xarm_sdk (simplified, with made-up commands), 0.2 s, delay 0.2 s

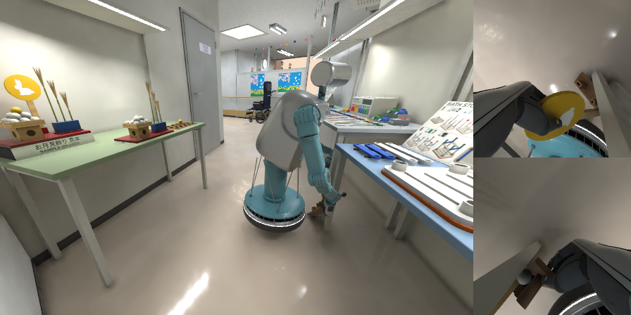R 355 60 250, -30 82 -49, 23 -43 -87, 7, tips 16 37 124, 21 60 125, 4 59 125. L 291 317 359, -19 -85 -49, 38 -52 76, 3, tips 14 -36 124, 19 -55 125, 4 -55 126. Base. Camera 286 -1111 1036, -45 82 -37, 88 47 -1
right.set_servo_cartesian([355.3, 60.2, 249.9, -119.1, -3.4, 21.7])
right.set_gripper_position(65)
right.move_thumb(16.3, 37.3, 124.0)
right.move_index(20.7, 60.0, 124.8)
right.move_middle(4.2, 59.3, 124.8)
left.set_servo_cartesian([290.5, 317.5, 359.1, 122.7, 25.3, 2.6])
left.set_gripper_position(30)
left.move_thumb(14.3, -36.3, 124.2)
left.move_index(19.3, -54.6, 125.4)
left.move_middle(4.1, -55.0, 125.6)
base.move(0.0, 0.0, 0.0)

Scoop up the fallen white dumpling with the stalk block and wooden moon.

right.set_servo_cartesian([355.2, 60.2, 250.7, -118.7, -3.5, 21.6])
right.set_gripper_position(0)
right.move_thumb(17.3, 66.3, 110.0)
right.move_index(20.0, 43.5, 117.9)
right.move_middle(4.9, 45.6, 118.1)
left.set_servo_cartesian([288.7, 323.4, 353.5, 122.9, 25.4, 2.5])
left.set_gripper_position(0)
left.move_thumb(16.0, -60.2, 114.3)
left.move_index(19.7, -39.7, 119.2)
left.move_middle(4.4, -49.6, 123.3)
